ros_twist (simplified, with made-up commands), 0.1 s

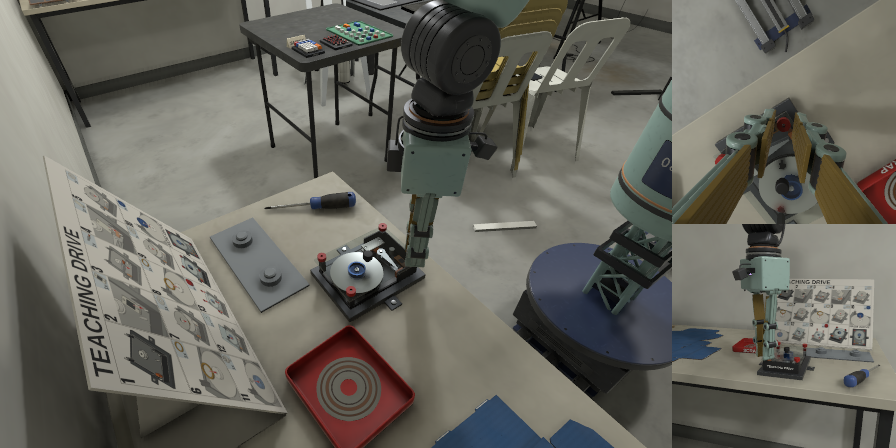R 812 -135 853, 0 0 -100, 64 76 0, 23. Base. Camera 1180 197 1360, -39 -62 -68, -84 55 -3

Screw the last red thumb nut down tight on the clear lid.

twist: {linear: {x: 0.000, y: 0.000, z: 0.000}, angular: {x: 0.00, y: 0.00, z: 1.53}}
gripper: {position: 0.023}
cmd_vel: {linear: {x: 0.000, y: 0.000}, angular: {z: 0.00}}
